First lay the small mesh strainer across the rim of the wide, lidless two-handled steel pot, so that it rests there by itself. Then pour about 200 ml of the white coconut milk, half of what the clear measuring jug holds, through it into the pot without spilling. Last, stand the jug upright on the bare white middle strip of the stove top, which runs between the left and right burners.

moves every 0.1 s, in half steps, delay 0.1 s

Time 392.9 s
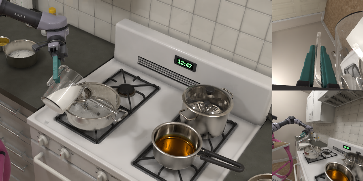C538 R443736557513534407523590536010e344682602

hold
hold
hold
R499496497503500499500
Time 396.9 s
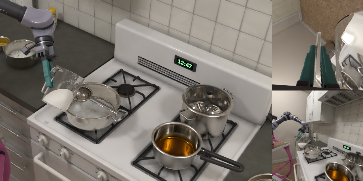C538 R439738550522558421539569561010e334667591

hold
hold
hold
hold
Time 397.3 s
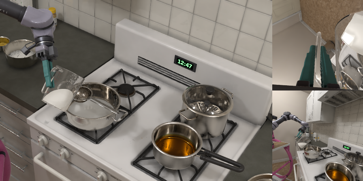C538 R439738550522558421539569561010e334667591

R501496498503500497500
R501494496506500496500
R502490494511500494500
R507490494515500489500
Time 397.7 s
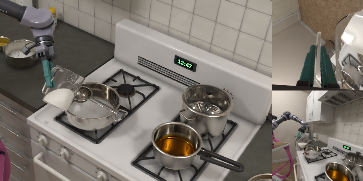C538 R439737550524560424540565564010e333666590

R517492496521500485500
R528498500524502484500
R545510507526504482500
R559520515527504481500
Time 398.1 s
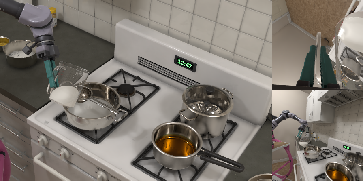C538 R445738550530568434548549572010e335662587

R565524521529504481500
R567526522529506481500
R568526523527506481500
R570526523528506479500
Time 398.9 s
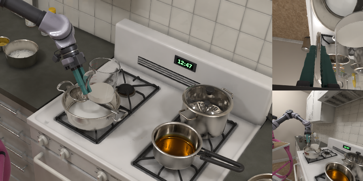C538 R476750560545579458562507578010e357663589

R588512543510506491500
R588508545507504494500
R588506545506504496500e574550520
R588506545506504496500e574554519
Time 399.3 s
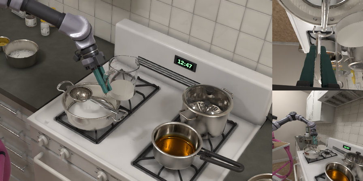C538 R492752568546579460565501576010e369669592

R588506545504504495500e577554513
R588504543504504495500e578550505
R588506545504504495500e582554500
R586508544504504495500
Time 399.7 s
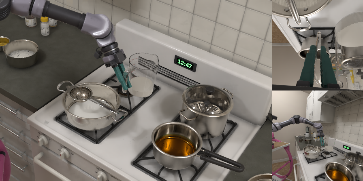C538 R511754577546579459568499574010e385680595

R581518540504504495500
R572532535504504495500
R549556523
R526574515
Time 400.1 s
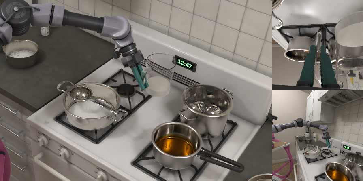C538 R527760585546579459570497571010e402693594

R512580509
R507574505
R504560501
R504544501
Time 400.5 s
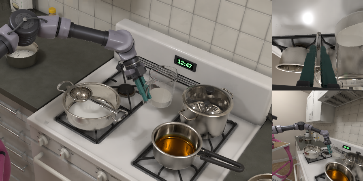C538 R530777587546579459570496571010e408705595

R501528503
R499520502
R498518499
R498518499
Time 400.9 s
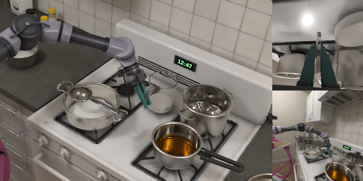C538 R531785587546579459570496571010e409710595

R498514499
R498510499503500497500
R498504499
hold
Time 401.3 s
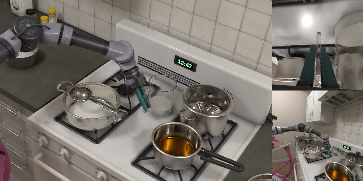C538 R531788587547579460570495571010e409711595

hold
R498496499
hold
hold
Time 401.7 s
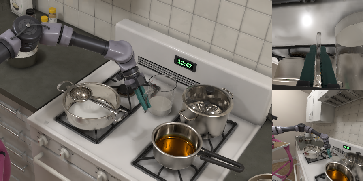C538 R531788587547579460570495571010e409711596

hold
hold
hold
hold
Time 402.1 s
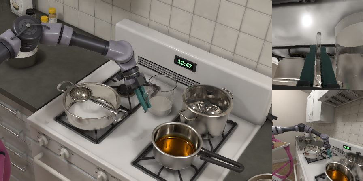C538 R531788587547579460570495571010e409711595

hold
R498496499500500500519
hold
hold
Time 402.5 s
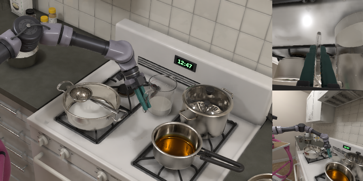C538 R531788587546579459570496571010e409711595

hold
hold
hold
hold
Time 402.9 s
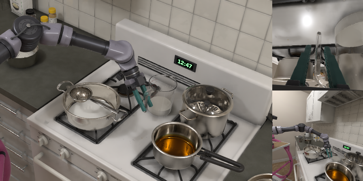C538 R531788587547579460570495571029e409711595

hold
R492492503
R487482510
R478466517
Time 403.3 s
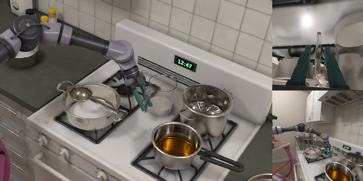C538 R530787588547579460570495571029e408710596

R472452521
R465444523
R460442521
R452434518
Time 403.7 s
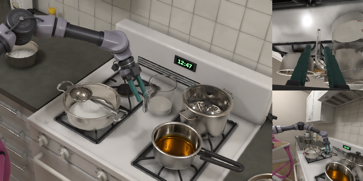C538 R525778592547579460570495571029e404706597

R443428514
R442428511
R448436507
R462452504
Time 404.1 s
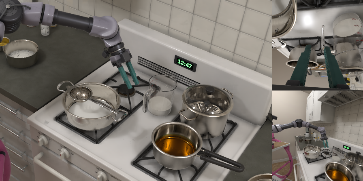C538 R514764596547579460570495572029e392695599

R475468503
R487486501
hold
hold
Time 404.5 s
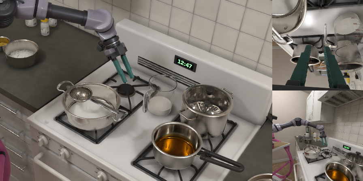C538 R509759596547579460570495571029e387690599

hold
hold
hold
hold
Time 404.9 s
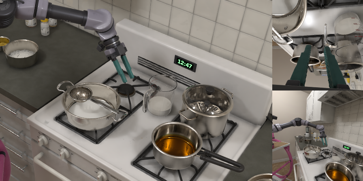C538 R509759596547579460570495571029e387690599

hold
hold
hold
hold
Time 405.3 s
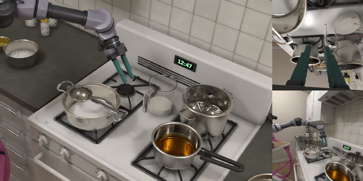C538 R509759596547579460570495571029e387690599

hold
hold
hold
hold
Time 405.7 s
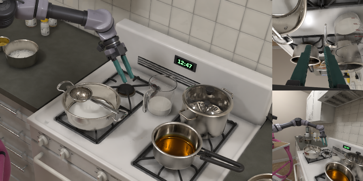C538 R509759596547579460570495571029e387690599

hold
hold
hold
hold
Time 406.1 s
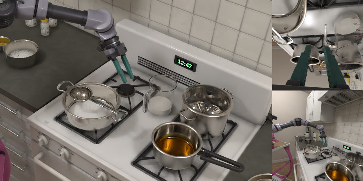C538 R509759596547579460570495571029e387690599

done
